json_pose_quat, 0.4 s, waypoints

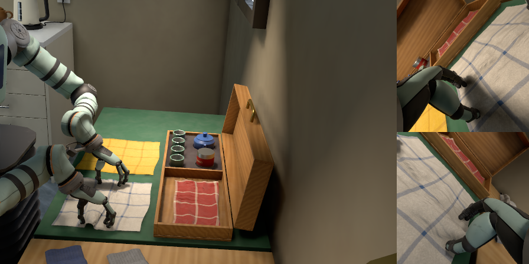R 417 -181 793, 1 0 -100, 100 -3 1, 51, tips 12 7 104, 18 65 105, 3 76 105. L 420 24 793, 1 0 -100, -100 3 -1, 52, tips 12 -7 105, 18 -67 106, 3 -77 106. Base. Camera 630 -1145 1483, 3 92 -40, 100 0 8
{"right": {"position": [0.417, -0.181, 0.793], "rotation": [0.004, 0.717, 0.697, 0.004], "gripper": 0.051, "thumb": [0.012, 0.007, 0.104], "index": [0.018, 0.065, 0.105], "middle": [0.003, 0.076, 0.105]}, "left": {"position": [0.420, 0.024, 0.793], "rotation": [0.004, -0.698, 0.716, -0.005], "gripper": 0.052, "thumb": [0.012, -0.007, 0.105], "index": [0.018, -0.067, 0.106], "middle": [0.003, -0.077, 0.106]}, "base": [0.000, 0.000, 0.000]}

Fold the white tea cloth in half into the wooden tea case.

{"right": {"position": [0.417, -0.181, 0.789], "rotation": [0.001, 0.717, 0.697, 0.003], "gripper": 0.041, "thumb": [0.013, 0.015, 0.104], "index": [0.017, 0.059, 0.105], "middle": [0.003, 0.073, 0.105]}, "left": {"position": [0.418, 0.025, 0.790], "rotation": [-0.001, -0.699, 0.715, -0.001], "gripper": 0.041, "thumb": [0.013, -0.006, 0.105], "index": [0.017, -0.054, 0.106], "middle": [0.003, -0.078, 0.106]}}
